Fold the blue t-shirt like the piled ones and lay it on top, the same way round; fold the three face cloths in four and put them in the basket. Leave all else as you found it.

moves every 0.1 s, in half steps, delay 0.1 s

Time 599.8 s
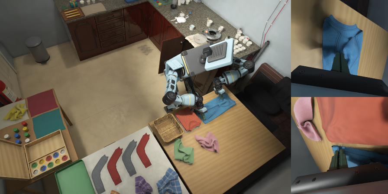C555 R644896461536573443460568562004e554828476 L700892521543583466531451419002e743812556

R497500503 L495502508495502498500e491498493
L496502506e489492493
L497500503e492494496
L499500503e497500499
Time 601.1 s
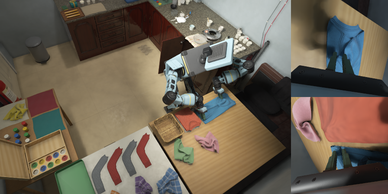C555 R643895462535576445458565564018e554827476 L698893523543584467532451419018e742812555

R492496514519500512500 L490494514512496509500
R488496519525500516500 L489494521515494512500
R486494524528500518500 L489490523516494515500
R484494525530500517500e508474504 L490486521516496515500
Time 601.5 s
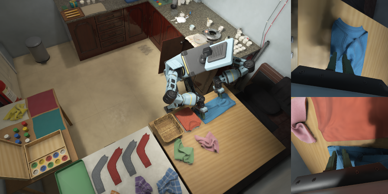C555 R642895464528586456454552572018e555823477 L697892526538589475537460416018e744811557

R485488523528502513500 L496482512516494515500
R485482518527504509500 L501478504515490518500
R485474516526506507500 L506470500513488519500
R485466516524506508500 L509464501512488517500
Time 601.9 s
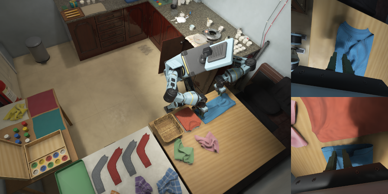C555 R638892469518595475451531581018e555819477 L696888529528595487545475414018e748811562

R484456514524504508500 L511458502512490517500
R483452512524504508500 L513454502512490517500
R483452511522506507500e492480507 L513452502512490517500
R486454507519506506500e492480507 L513456502511492513500
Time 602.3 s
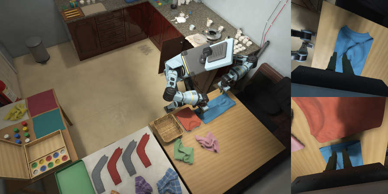C555 R635883472512599492453513587018e553816478 L698879529516599498554490417018e754810570

R489464506516504503500 L513466500508494510500
R492474503511502502500 L508476499505496507500
R496486501 L504488499503498503500
L502496499
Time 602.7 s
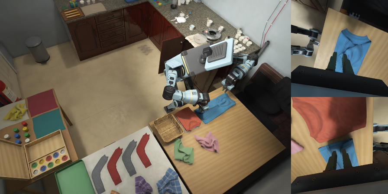C555 R632875473509600503456501590018e551813480 L700871529507600505559499419018e756809575

hold
hold
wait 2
B500496500
B500488500
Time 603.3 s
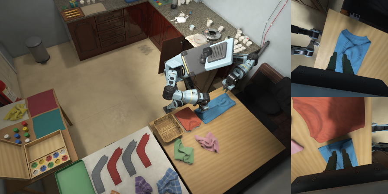C555 R632875473508600504456501590018e551813480 L700871529507600505559500419018e756809575

B500480500
B500474500
B500470499
B500469499
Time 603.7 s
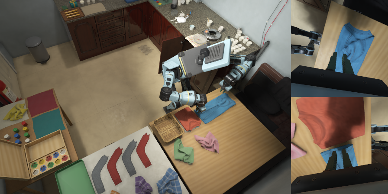C555 R624875469508600504456501590018e545813476 L692871525507600505559500419018e749809572

B500471500
B500475500
B500481500
B500488500
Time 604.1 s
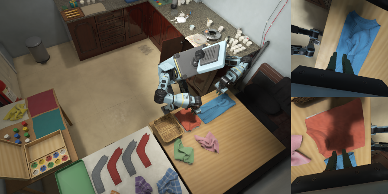C555 R613875464509600504456501590018e533813471 L681870520507600505559500419018e738809566

hold
hold
hold
hold
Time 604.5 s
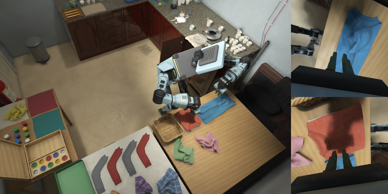C555 R611875463508600504456501590018e530813470 L680871519507600505559500419018e735809565

hold
hold
hold
R501500502500504500500 L498500494500496500503
R501500504499508498503 L496500489498492501500
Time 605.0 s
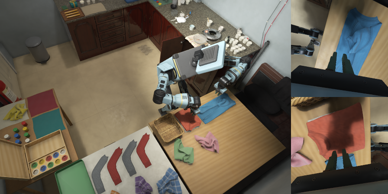C555 R611875463508600504456501590018e531813470 L680871519507600505559500419018e735809565

R505500507499514496500 L494500483496486501500
R505498509499518496504 L492500477496482501500
R508498510499522496500 L489502470494478500500
R509498512501526496500 L488502466494474500504
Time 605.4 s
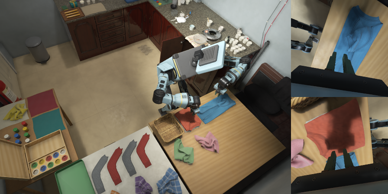C555 R612874465511599502465502594023e530813470 L678870515506600504567499425021e734809563

R509498514500528494500 L486500462494472502500
R510496516498530494504 L485500459492470503500
R510496516498532494500e499486504 L485500459492468501500e482492479
R510498516498532494500 L485502459492468501504e479490478
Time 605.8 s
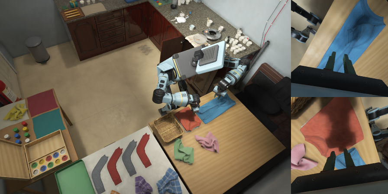C555 R614874468515599499485504599027e530812470 L675871507504600500581497441025e731808558

R510498516500532494500 L485502459492468503500e479492478
R510498516500532494503 L485500459492468503500
R510498516497532492500 L487500458492468501500
R510498516497532492500e504502499 L485500459492468501503
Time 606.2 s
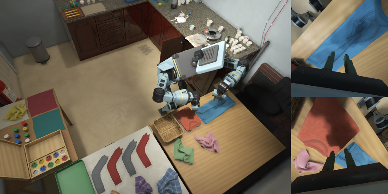C555 R616873471518598494510504599030e530809471 L672871498504600496593495463029e726807553

R510498516500532494500 L485500459492468501500
R510498516500532494504 L485502459492468503500
R512498515498532494500 L485502459491468503500
R510498516498532494500e514498497 L485502459490470502503
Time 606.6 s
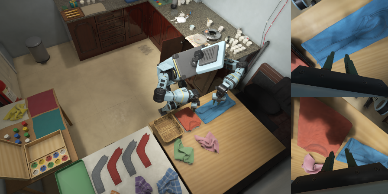C555 R618873474521597488534505594034e531809471 L669871489504600492599495486032e722806547

R510498516498532494500 L485500459492470501500
R509498514499532492503 L485500459492468503500e470494477
R512496515499530492500 L485500459492468503500
R510496516498530494500 L485500459492468501503
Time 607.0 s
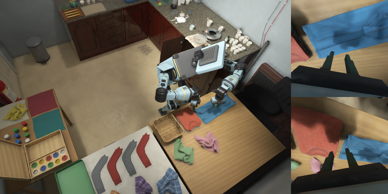C555 R621872478522596481556503583037e535807470 L666871480505599487599496511035e716806542

R510498516498530494500e521502494 L486502461492470501500
R509498514498528494504e520514491 L487500464492474501500
R506500511501524496500e519512493 L489500470494478502500
R505498509501520496500 L490500474496480501504
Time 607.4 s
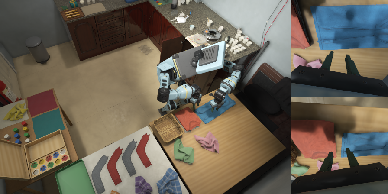C555 R623872481521594475573502569041e539807469 L663871471508598483594498533038e710806538

R505498509499514496500 L492500479496484501500
R504500505499510498500 L495500487496490499500
L500500494
R501500502500502500500 L499500498
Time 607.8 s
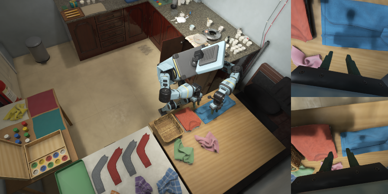C555 R624871483521594473580500560041e542807469 L661872467509598481590500544042e706807535

hold
hold
R504508501 L494508496501498502500
R507518502501502502500 L490518491
